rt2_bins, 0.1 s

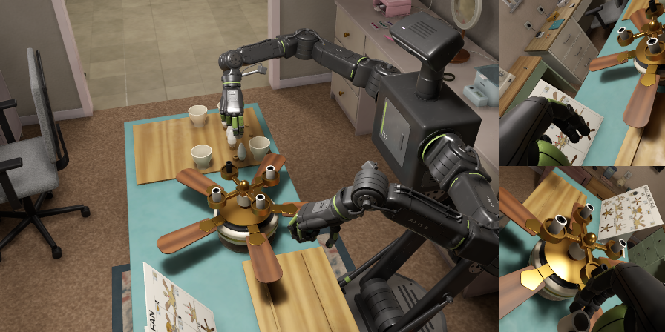R 495 -281 262, 0 -1 -100, 18 98 -1, 18, tips 15 29 124, 24 61 126, 5 62 125, -10 42 56, -22 42 51. L 433 345 368, 0 0 -100, -82 57 0, 49, tips 15 -15 124, 24 -78 125, 6 -79 126, -9 -40 66, -22 -39 60. Base. Camera 709 1088 1220, -14 -77 -63, -98 21 -4

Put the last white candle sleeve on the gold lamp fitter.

0 134 144 136 128 128 128 246 128 128 128 128 128 128 128 128 128 128 128 128 128 128 128 128 128 128 128 128 128 126 128 128 128 128 128 128 128 128 128 128 128 128 128 128 128 128 128 128
